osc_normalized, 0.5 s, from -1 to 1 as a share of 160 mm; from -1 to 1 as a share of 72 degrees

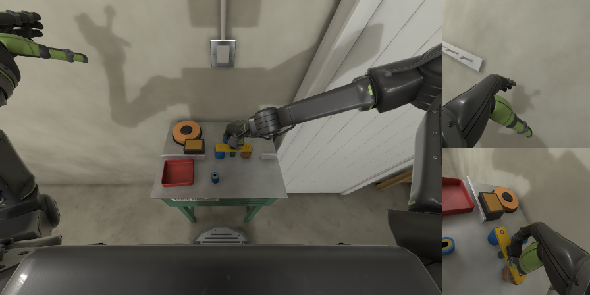R 452 -51 88, 0 -1 -100, 80 60 -1, 30, tips 15 25 124, 24 69 125, 5 71 125, -10 42 56, -22 42 51. L 462 346 442, 88 -38 -30, -48 -77 -43, 96, tips 15 12 123, 21 -106 124, 4 -106 125, -13 -107 122, -28 -104 102. Base. Head 0 54. Camera 96 1 562, 58 0 -81, 0 -100 0

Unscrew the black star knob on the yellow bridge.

[0.003, 0.002, 0.004, -0.001, -0.002, 0.035, 0.68, -0.016, -0.115, 0.060, 0.007, 0.061, 0.024, 0.001, 0.061, 0.028, 0.003, 0.007, -0.004, 0.000, 0.000, 0.000, 0.000, 0.002, 0.000, 0.000, 0.000, 0.000, -1.00, 0.000, 0.000, 0.000, 0.000, 0.000, 0.000, 0.000, 0.000, 0.000, 0.000, 0.000, 0.000, 0.000, 0.000, 0.000, 0.000, 0.000, 0.000, 0.000, 0.000]
